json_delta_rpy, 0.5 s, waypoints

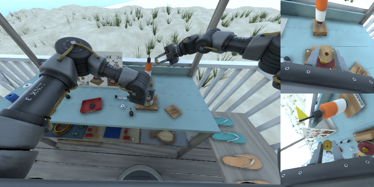R 724 -107 282, 31 75 -58, -35 -47 -81, 26. L 580 -42 151, 80 -25 -55, -30 -95 1, 42. Base. Camera 131 1 575, 70 1 -72, 2 -100 0

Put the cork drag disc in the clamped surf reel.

{"right": {"position": {"x": 0.1, "y": 0.2, "z": 0.0}, "grip": 0.13}, "left": {"position": {"x": -0.3, "y": -0.6, "z": -6.7}, "grip": 0.33}}
